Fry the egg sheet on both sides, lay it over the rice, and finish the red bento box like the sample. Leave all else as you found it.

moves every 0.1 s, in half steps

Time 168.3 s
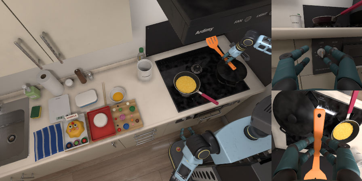C563 R640730421491599513417500444015t519487630i519518631m481515631r481486630e703681365 L577821322489491599599502511039t519527631i519473631m481473631r481527631e542768238

L491360482526548484500
R502500499499498498500 L495358508520546479500
R503504501496486493500 L489368544508544474500
R503510505492472486500 L482384574498540473500
R502516511489454478500 L473410606484534474500
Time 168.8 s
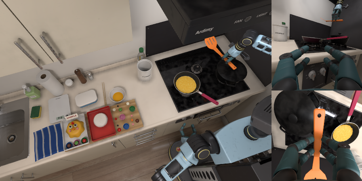C563 R640731421494599510421501438015t519487630i519518631m481515631r481486630e701682366 L575792326520481596596487477039t519527631i519473631m481472631r481527631e516752241

R502522515485440472500e441506527 L470434624474530476500
R503526517483432468500e431506528 L466458636463526478500
R503526517482428467500 L463472638454522479500
R499526514481428465500 L457480637445520475500
R498524513483430464500 L456482630441518473500
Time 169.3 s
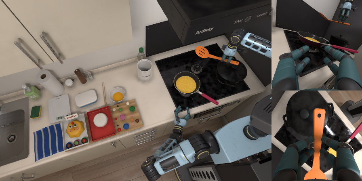C563 R640737425515599499461505408015t519487630i519518631m481515631r481486630e687684372 L568784355537503593587462467039t519527631i519473631m481472631r481527631e504744253

R492520510487436463500 L456482612442516470500
R488516507491444466500 L461480590446512470500
R483512503494448466500e435504505 L465478573451510469500
R477508500495450465500e432500500 L466474563455510469500
R468506498499452463500 L465474557454510467500
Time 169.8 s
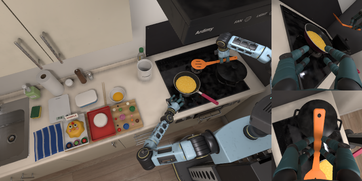C563 R638740427540591503505501400015t519487630i519518631m481515631r481486630e673686374 L560781375550528582572433480039t519527631i519473631m481472631r481527631e498738267

R455506495503450458500 L464472552453510461500
R440510490506448452500 L463472551450512456500
R433526482509454450500 L469478545447516452500e500502561
R433546478511466453500 L475490539448518450500e506516564
R445556480510480463500 L484504531453518454500
